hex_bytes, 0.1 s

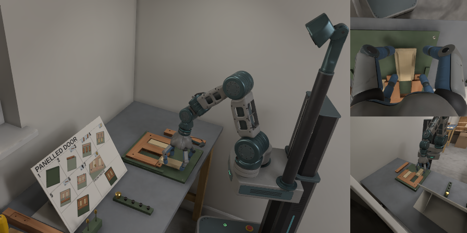R 104 995 1260, -11 99 -4, -91 -12 -39, 96, tips 0 -57 157, 59 0 157, 0 57 157, -57 0 157. Base. Camera 1850, 5 51 86, 100 -10 0

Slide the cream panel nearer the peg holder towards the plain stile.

8798137BC68D7F580B668800800800800800800800800800800800800800800800
